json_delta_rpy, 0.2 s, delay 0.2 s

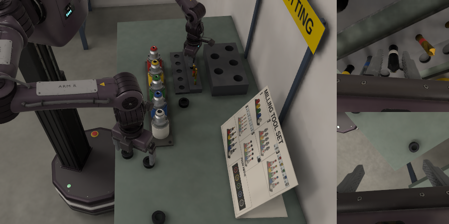R 453 -359 311, -1 0 -100, 98 -20 -1, 110. L 494 362 71, 0 0 -100, -19 -98 0, 35. Base. Camera 696 -850 1174, -17 61 -78, 97 25 -1

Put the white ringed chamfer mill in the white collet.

{"left": {"position": {"x": 0.4, "y": -0.5, "z": 0.1}, "grip": 0.00}}
